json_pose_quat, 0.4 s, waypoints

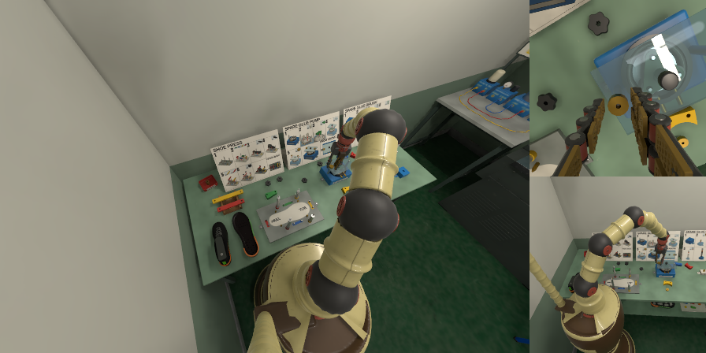R 618 -348 149, 0 -1 -100, -23 -97 1, 33. Base. Camera 50 174 1014, 54 -10 -84, -18 -98 0
{"arm": {"position": [0.618, -0.348, 0.149], "rotation": [0.005, 0.993, -0.116, 0.000], "gripper": 0.033}, "base": [0.000, 0.000, 0.000]}

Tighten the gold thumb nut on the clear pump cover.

{"arm": {"position": [0.618, -0.349, 0.149], "rotation": [0.004, 0.952, 0.307, 0.001]}}
